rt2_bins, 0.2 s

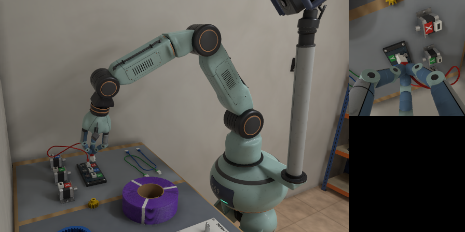R 531 -132 163, 12 -26 -96, 66 -70 27, 0, tips 0 -9 146, 6 1 148, -6 1 148. Base. Camera 727 717 552, -50 -82 -29, -86 51 6

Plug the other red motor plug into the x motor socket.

0 153 131 124 114 118 91 253 128 128 128 129 128 128 127 128 128 128 128 128
